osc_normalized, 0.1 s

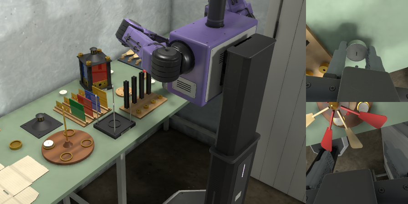R 330 -431 270, 0 0 -100, 0 -100 0, 94. L 370 -146 42, 0 0 -100, -55 -83 0, 37. Base. Camera -627 1095 986, 55 -62 -55, -74 -67 2

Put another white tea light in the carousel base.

[0.000, 0.000, 0.000, 0.000, 0.000, 0.000, -1.00, -0.005, 0.056, 0.158, 0.000, 0.000, 0.000, 0.26, 0.000, 0.000, 0.000]
